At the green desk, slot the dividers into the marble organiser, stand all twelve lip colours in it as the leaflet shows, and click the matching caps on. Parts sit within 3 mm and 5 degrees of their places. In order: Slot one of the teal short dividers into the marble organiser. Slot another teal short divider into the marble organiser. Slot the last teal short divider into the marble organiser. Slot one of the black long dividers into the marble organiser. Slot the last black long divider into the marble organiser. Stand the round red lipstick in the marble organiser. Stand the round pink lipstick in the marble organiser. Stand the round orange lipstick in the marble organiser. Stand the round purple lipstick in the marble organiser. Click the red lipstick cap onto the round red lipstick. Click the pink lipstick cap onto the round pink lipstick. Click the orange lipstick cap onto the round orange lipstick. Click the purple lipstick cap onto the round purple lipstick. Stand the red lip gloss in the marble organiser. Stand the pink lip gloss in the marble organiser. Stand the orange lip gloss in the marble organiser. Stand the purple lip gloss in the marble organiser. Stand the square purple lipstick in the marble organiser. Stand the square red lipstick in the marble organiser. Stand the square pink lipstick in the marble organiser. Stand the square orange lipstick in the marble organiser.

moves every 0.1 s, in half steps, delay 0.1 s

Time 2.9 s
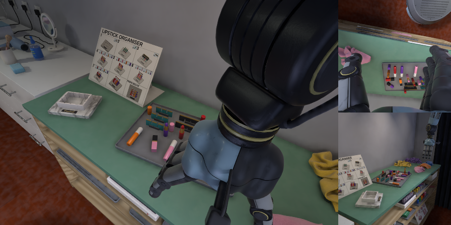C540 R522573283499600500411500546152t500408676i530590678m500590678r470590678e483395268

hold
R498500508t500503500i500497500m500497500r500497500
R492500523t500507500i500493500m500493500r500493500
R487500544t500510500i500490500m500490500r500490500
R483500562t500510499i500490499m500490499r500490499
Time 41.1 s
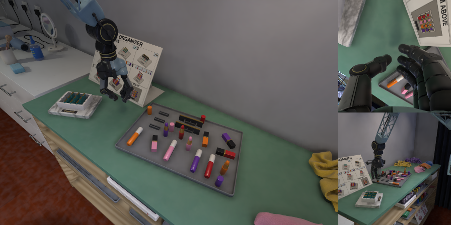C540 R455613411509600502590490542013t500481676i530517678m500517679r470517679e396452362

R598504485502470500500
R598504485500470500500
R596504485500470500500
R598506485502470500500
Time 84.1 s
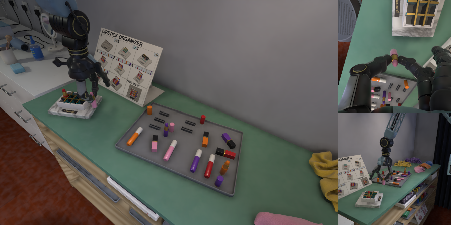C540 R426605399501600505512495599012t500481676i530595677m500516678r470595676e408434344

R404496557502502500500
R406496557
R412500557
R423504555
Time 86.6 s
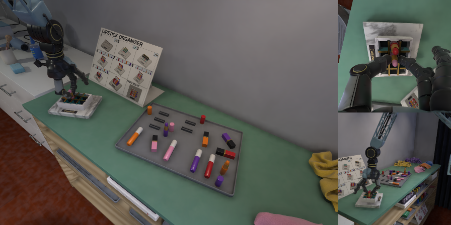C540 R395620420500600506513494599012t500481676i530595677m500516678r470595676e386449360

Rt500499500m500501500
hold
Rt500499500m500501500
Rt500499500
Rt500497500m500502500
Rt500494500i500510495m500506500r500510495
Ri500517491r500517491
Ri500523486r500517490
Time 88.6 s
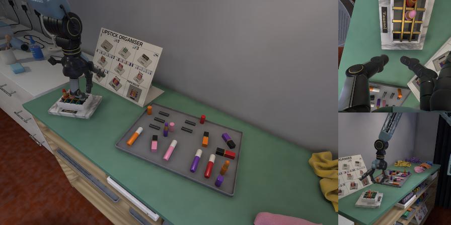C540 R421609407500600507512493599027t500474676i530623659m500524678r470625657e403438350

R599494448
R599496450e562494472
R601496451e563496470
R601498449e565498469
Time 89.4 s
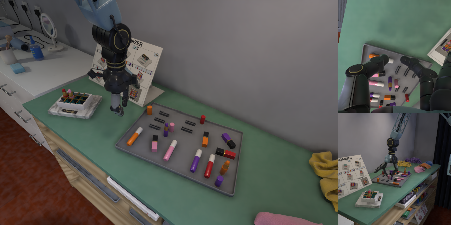C540 R465607384500600506512494599027t500474676i530623659m500524678r470625657e433436336

R599500448
R601498451
R599498450498500500500
R599500450
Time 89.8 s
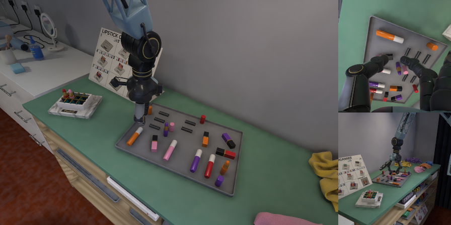C540 R487607373500600506512494599027t500474676i530622659m500524678r470625657e447437327

R599502450
R599502448
R599500448
R599500450
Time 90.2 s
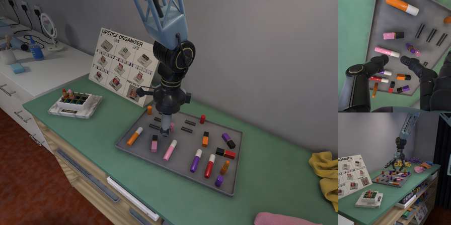C540 R508608362499600505512495599027t500474676i530622659m500524678r470625657e460441318

R599502450
R599504448
R599504448
R599504450e542530471
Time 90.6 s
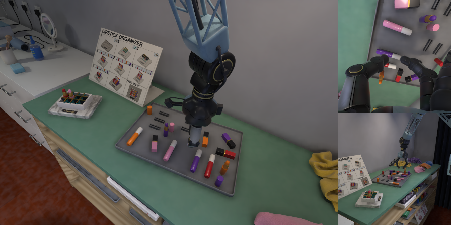C540 R530608351499600505512495599027t500474676i530622659m500524678r470625657e471446309

R597504450e542532473
R592508453e542534471
R585512455e540536471
R563516468e532532479
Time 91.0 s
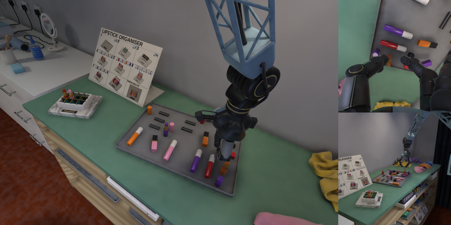C540 R551610340499600505512495599027t500474676i530622659m500524678r470625657e481453302

R538516480499500498500e521524489
R516508492e509510496
Re500502500
R500498500
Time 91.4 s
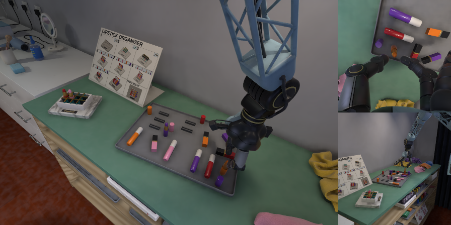C540 R558612336500600505512495599027t500474676i530622659m500524678r470625657e487459299

hold
R500502500
R500512502
R501522504500500498500
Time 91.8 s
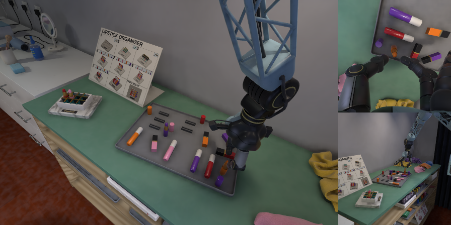C540 R558613336500600505512495599027t500474676i530622659m500524678r470625657e486459299

R501534504
R500542500
R500538500
R500526500
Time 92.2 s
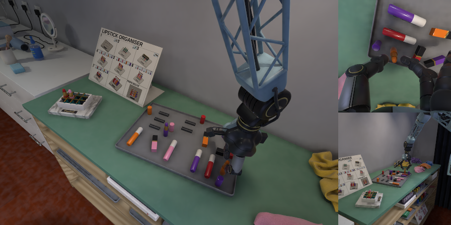C540 R558621336501600505512495599027t500474676i530622659m500524678r470625657e489463301

R498512500
hold
R500500500
hold
Rt500502500i500502498m500498500
Rt500505500m500495500
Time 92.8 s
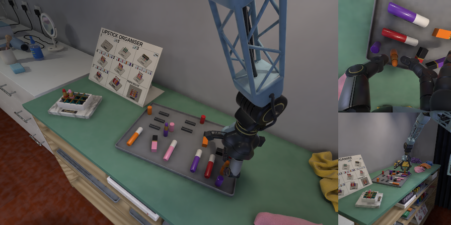C540 R558623336501600505512495599027t500474676i530622659m500524678r470625657e490466301

hold
Rt500505500m500495500
Rt500505500m500495500
Rt500505500m500495500
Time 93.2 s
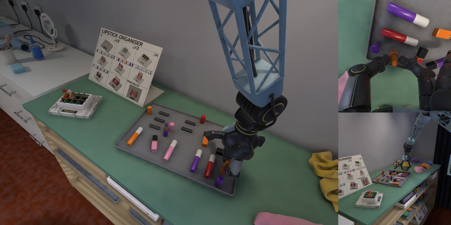C540 R558623336501600505512495599017t500479676i530621660m500519678r470625657e490466301

Rt500502500m500499500
Rt500503499m500495498r500499501
Rt500506497i500499501m500489495r500493506
Rt500509496i500495504m500485493
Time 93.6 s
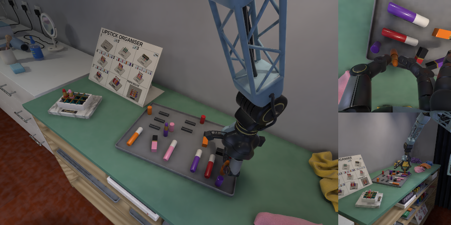C540 R558623336501600505512495599014t500481676i530621660m500517678r470624657e490466301

R500496500i500492506m500486494r500492506
R498480501i500491506m500486495r500492506
R490464506i500492506r500492506
R465454518i500492505r500492505
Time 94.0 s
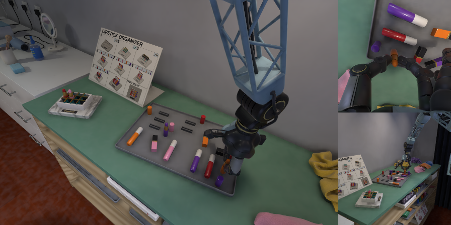C540 R558620337501600505512495599012t500481675i530612667m500516677r470614665e489464301

R439454532i500492505r500492505
R420460542i500496503r500492505
R410470548i500495503r500492505
R406478549i500497501r500492505
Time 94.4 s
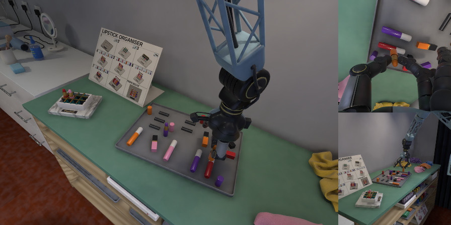C540 R544611344502600505512495599012t500481675i530606672m500516678r470605672e481454304

R405482551i500502498r500494503
R405486551
R406488549
R404490548r500498501
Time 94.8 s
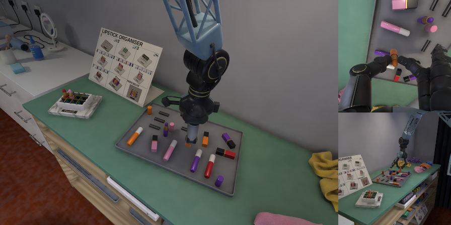C540 R523608355502600505512495599012t500481675i530600675m500516678r470597675e469445311

R403492550e445476540
R403492550e445478540
R403494550500500502500e445480538
R406494549e444484536
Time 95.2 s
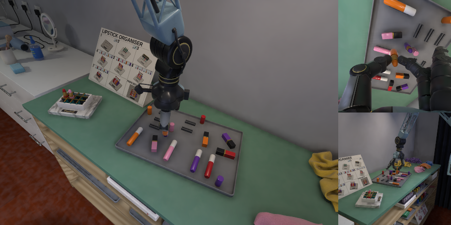C540 R502606366501600505512495599012t500481675i530601674m500516678r470596676e457439320

R405494551e444486536
R403494550e442486535
R403496550e440488535
R404498548e440492535
